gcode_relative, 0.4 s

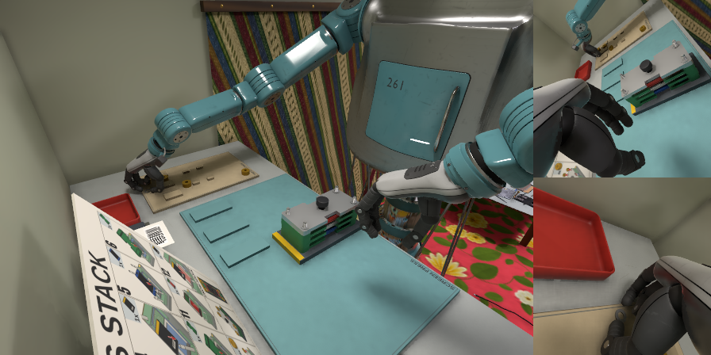R 653 -393 5, 0 0 -100, 71 -71 0, 12, tips 17 28 107, 17 66 108, 7 43 74. L 414 171 152, 0 0 -100, -34 94 0, 33, tips 15 -23 125, 24 -71 126, 7 -71 125. Base. Camera 752 323 443, -49 -70 -52, -82 57 0

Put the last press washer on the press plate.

T1 G91 G1 X0.3 Y-0.4 Z-0.8 A0.0 B0.0 C0.0 S5.0
T1 M100 (thumb) 1.1 5.1 -0.4
T1 M100 (index) 1.2 -4.4 -0.4
